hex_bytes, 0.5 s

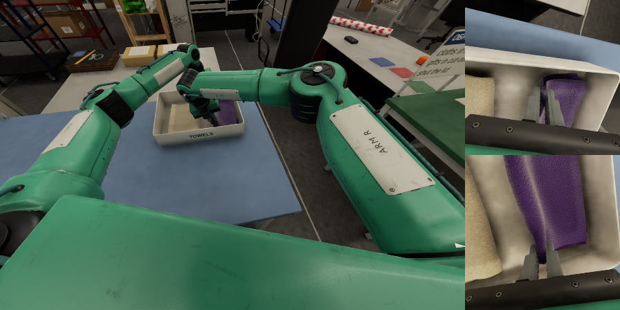R -82 481 520, 26 94 21, 95 -29 12, 12. L -116 479 705, 29 95 9, 94 -31 17, 9. Base. Head 10 55. Camera 544, 0 82 57, 100 0 0

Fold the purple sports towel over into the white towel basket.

7E3739860785809816F1E7FE73A86179380A804F58800800800800800
